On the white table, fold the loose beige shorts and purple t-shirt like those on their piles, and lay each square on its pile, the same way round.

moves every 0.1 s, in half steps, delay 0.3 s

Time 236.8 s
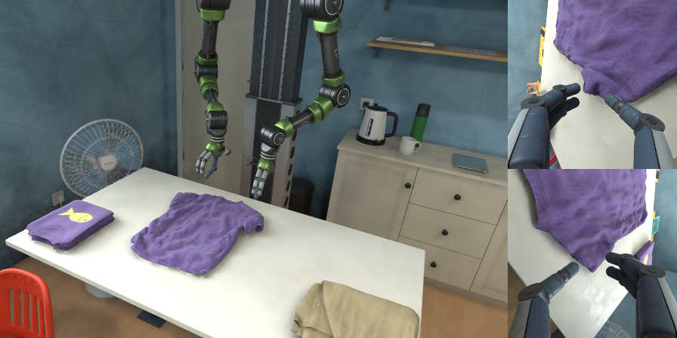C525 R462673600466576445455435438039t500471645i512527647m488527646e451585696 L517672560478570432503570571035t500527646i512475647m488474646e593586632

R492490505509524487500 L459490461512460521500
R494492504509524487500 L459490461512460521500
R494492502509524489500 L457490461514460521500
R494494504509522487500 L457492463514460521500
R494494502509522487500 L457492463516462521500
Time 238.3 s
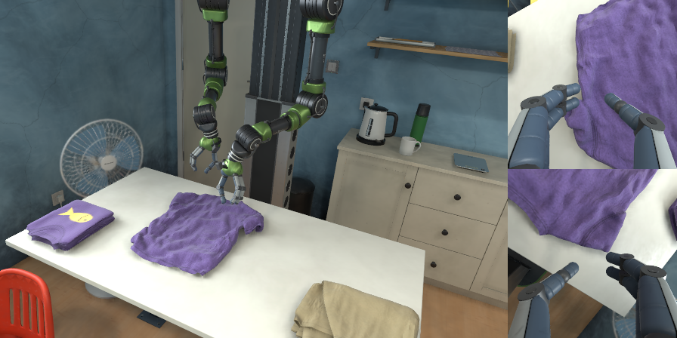C525 R458669602470592476416463460039t500471645i512528647m488527646e464587692 L491668538499586448423532555035t500527646i512475647m488474646e568594615

R498498498511518485500 L452498467525466516500
R498498498511518485500 L452498467527466514500
R498500498511518485500 L451498465529466512500
R496498496509518485500 L451498465531466512500
R496500498509516485500 L451500465531466510500
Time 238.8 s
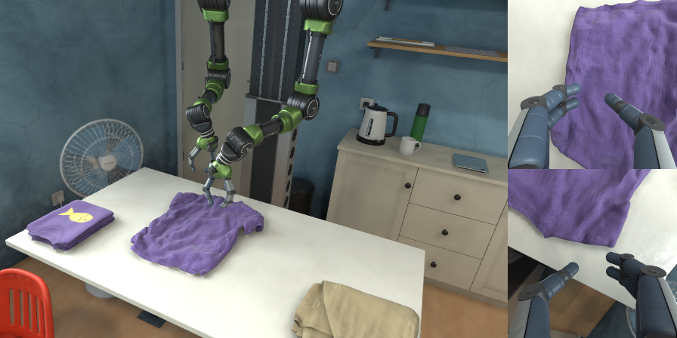C525 R457668602479597487407476471039t500471645i512528647m488527646e468589686 L481668530500594466408513536035t500527646i512475647m488474646e556594603

R496500498509516485500 L454500467531468508500
R498500498509514487500 L458502471528470506500
R498500498507512489500 L464502476526476504500
R498500498507510491500 L471502480524480502500
R498502498506506494500 L477502486518484501500
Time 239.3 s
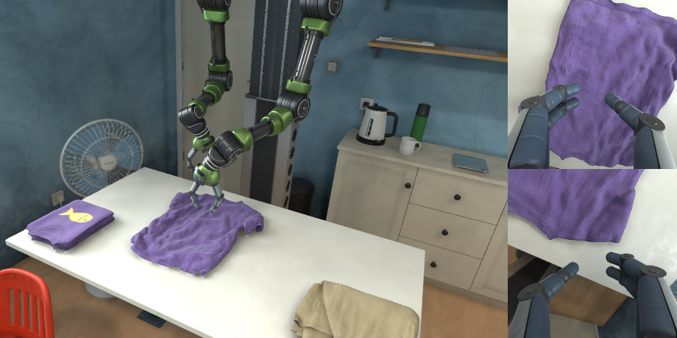C525 R457669601488599496403487481039t500471645i512528647m488527646e470591681 L471668524500599487401502515035t500527646i512475647m488474646e545590590

R498502498504504494500 L485500489514488501500
L492500495508492499500
R500500502502502498500
hold
hold
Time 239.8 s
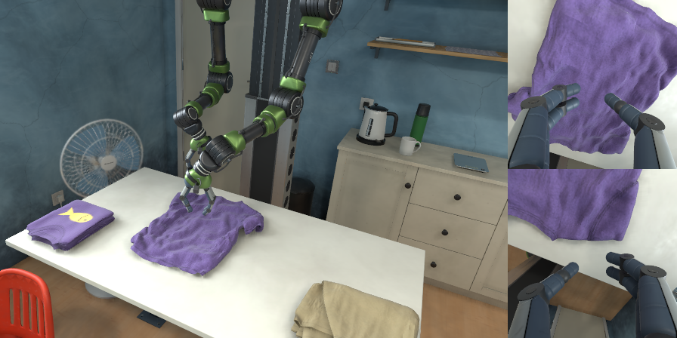C525 R456669601493600500401493485039t500471645i512528647m488527646e470592678 L466669521500600500400500504035t500527646i512475647m488474646e538587582

hold
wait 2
B503501496
B510504485
B521510468
B532515452
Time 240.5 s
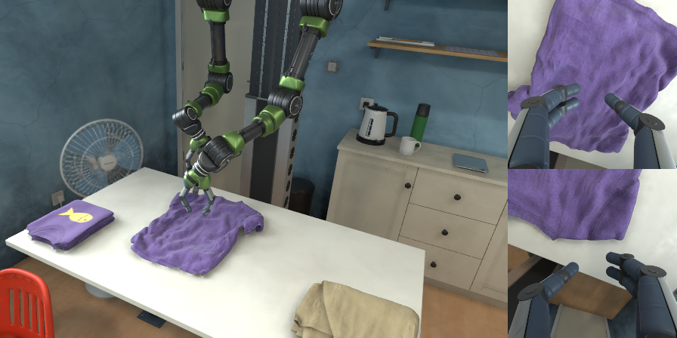C525 R456669601493600500401493486039t500471645i512528647m488527646e470592677 L465669521500600500400500503035t500527646i512475647m488474646e537586581

B541519439
B547521431
L500504494502500500500 B549522428
B548521430
B543519436
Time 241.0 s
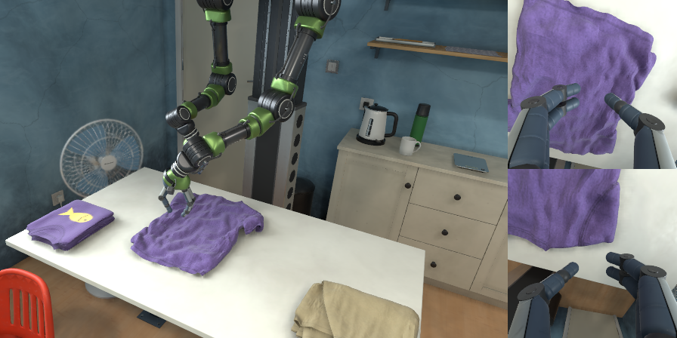C525 R449669596493600501400493501039t500471645i512528647m488527646e473592670 L446669515500600500402500518035t500527646i512475647m488474646e528586567

B536516446
R503498508 B526512459
B515507476
hold
hold
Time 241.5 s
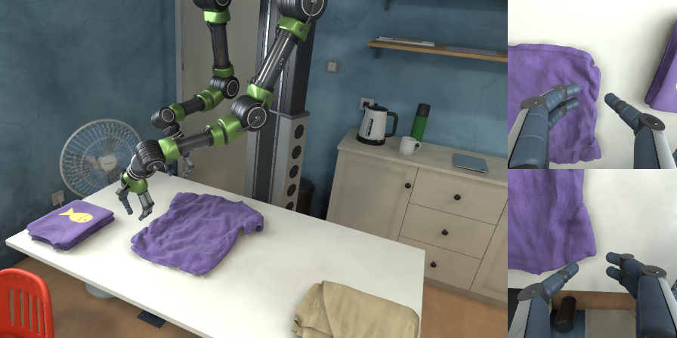C525 R435669588494600503403493525039t500471645i512528647m488527646e477592655 L413669510500600501409500541035t500527646i512475647m488474646e504586540

hold
hold
hold
hold
hold
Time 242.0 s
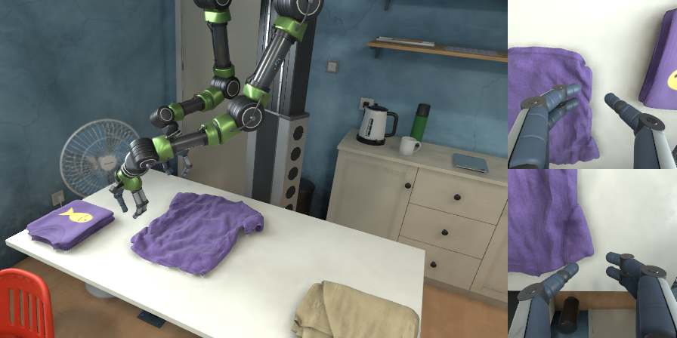C525 R435669589494600503404493526039t500471645i512528647m488527646e478592654 L412669512500600500409500542035t500527646i512475647m488474646e502586539

hold
hold
hold
R502508502e498510498 L502508502e496508498
R500524500e498526498 L500524500e496524498
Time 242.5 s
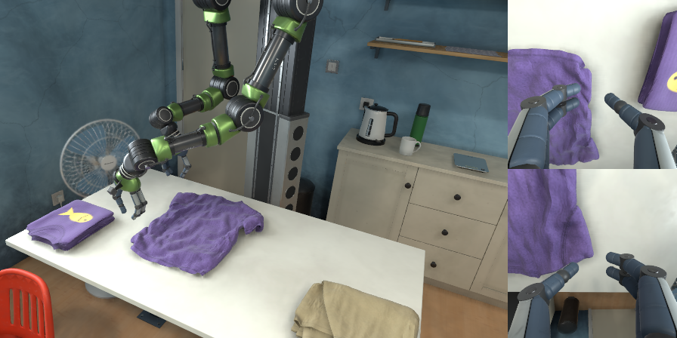C525 R434669588494600503404493526039t500471645i512528647m488527646e477592654 L411669511500600500409500542035t500527646i512475647m488474646e502586539

R500544498e498544498 L500544498e496540498
R500556498e498554498 L500554498e498552498
R502556500e500558498 L502556500e500556500
R502546502e500550500 L502544502e500552500
Re500534500 L502526502e500534500
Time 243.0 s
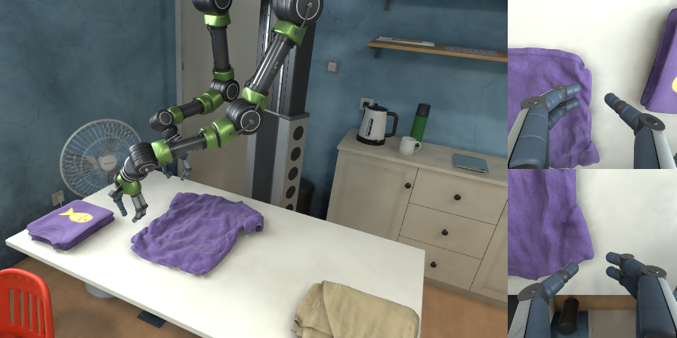C525 R434675588494600503404493526039t500471645i512528647m488527646e477597653 L411675511500600500409500542035t500527646i512475647m488474646e501591538

L502510502
hold
hold
hold
L502502500
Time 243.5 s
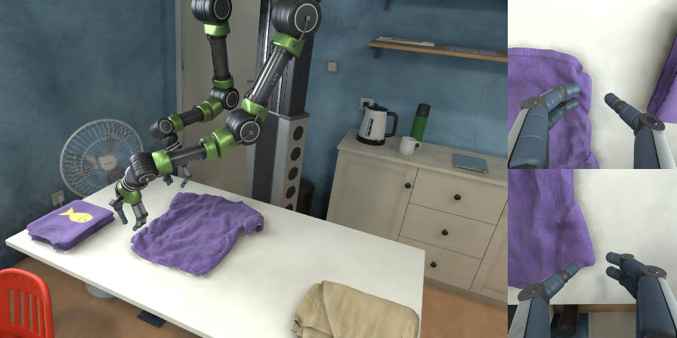C525 R434681589494600503404493526039t500471645i512528647m488527646e477603654 L412681511500600500409500542035t500527646i512475647m488474646e502598539

R502500500500500498500 L504504500500500498500
R502502500498498494500 L506508500498500498500
R502502500497498492500 L508510499498500496500
R502504500497498492500 L508512501498500496500
R504504500497498492500 L508512501498500494500
R504506502497498492500 L508512501
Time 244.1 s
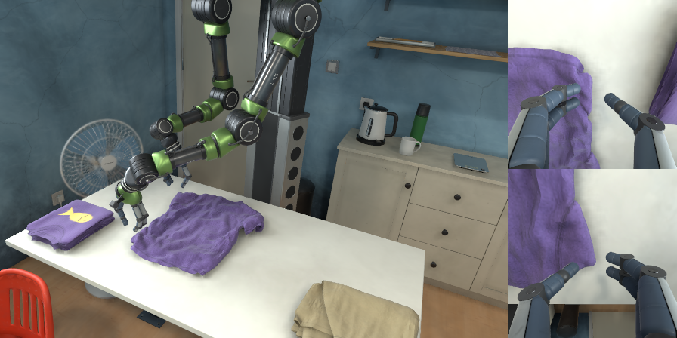C525 R435681589496600503403495526039t500471645i512528647m488527646e477604653 L412682511501600500409501542035t500527646i512475647m488474646e501598539

R504508502497498492500 L508512499498500496500
R502508502497498492500 L506512500498500496500
R502508502497498492500 L506514500498500494500
R502510502497498492500 L504514502
R502512502497498492500 L504514502498500496500
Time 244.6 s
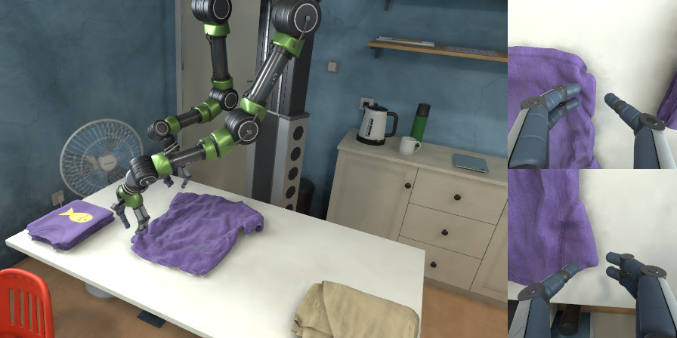C525 R435682588502600501403502524039t500471645i512528647m488527646e476604651 L413685511505600498409505542035t500527646i512475647m488474646e500597538

R502512500497500492500 L504514502
R502512500497500492500 L504514500498500498500
R502512500497500492500 L504514500
R502512502498498494500 L502512500
R502514502498498496500 L502512502
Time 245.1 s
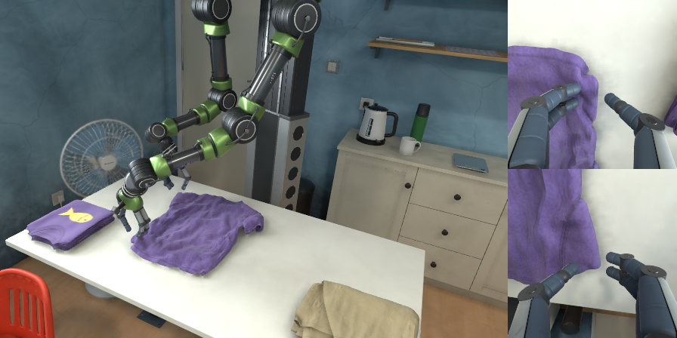C525 R435685588508600499403508523039t500471645i512528647m488527646e475604649 L414688511507600497410508542035t500527646i512475647m488474646e498596538

R502514500498498496500 L502512500
R502514500 L502512502
R502514500 L502512500
R504514500500500498500 L502510500
R504516502 L502510500
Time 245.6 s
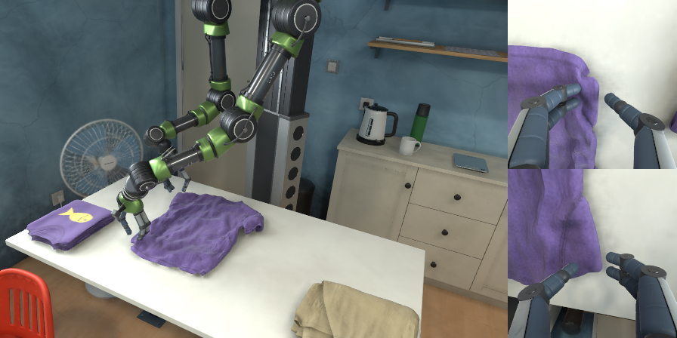C525 R435688588511599497403512522039t500471645i512528647m488527646e474605647 L414691511508600497410508542035t500527646i512475647m488474646e497595537

R502514500 L502508500
R502516502 L502508502
R502514500 L502508502
R502514500 L502506502
R502514500 L502506500
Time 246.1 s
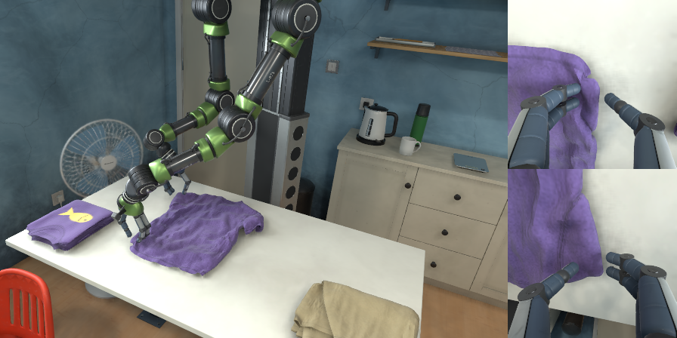C525 R436691588512599497403513522039t500471645i512528647m488527646e473605646 L414693511508600497410508542035t500527646i512475647m488474646e495595536

R502514500 L502506500
hold
R502506502
hold
L502500502
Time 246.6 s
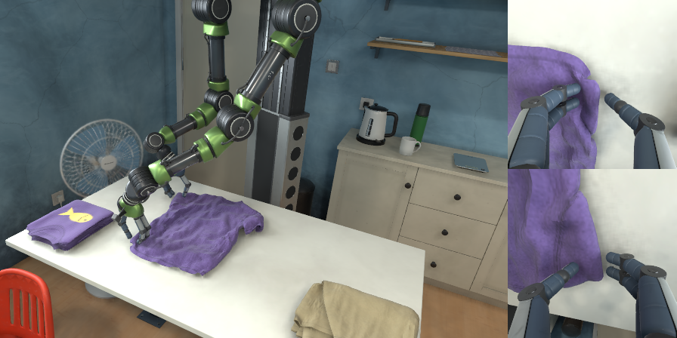C525 R436694588512599497403513522039t500471645i512528647m488527646e472605645 L414695511508600497410508542035t500527646i512475647m488474646e494594536

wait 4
R502498500 L504498500
L504496500
hold
hold
hold
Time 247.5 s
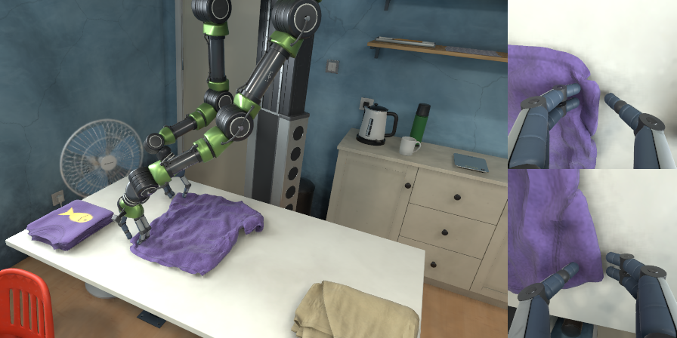C525 R436694588512599497403513522039t500471645i512528647m488527646e472605645 L414695511508600497410508542035t500527646i512475647m488474646e494594536

hold
R502500500 L502502502
R502502500 L502504502
R502504500 L502506500
R502506500 L502506500
R502506500 L502506500
